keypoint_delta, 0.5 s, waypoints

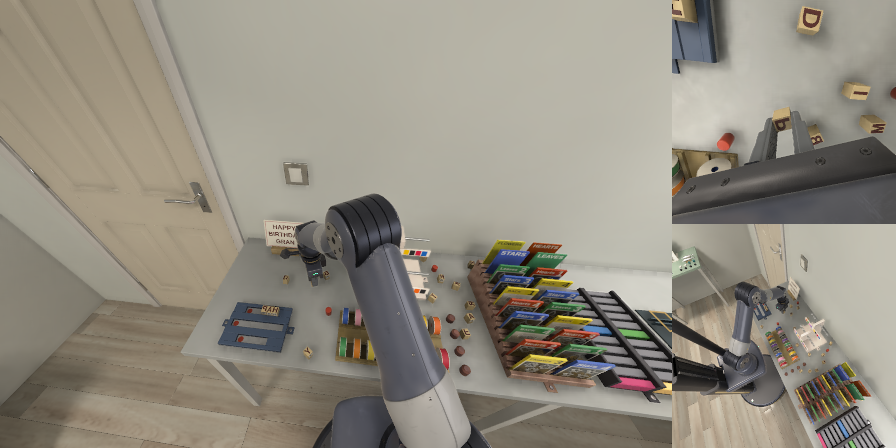R -78 675 482, 0 100 0, -28 0 96, 21. Base. Camera 730, 0 65 76, 100 0 0

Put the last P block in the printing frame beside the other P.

R468473483482499519517499479
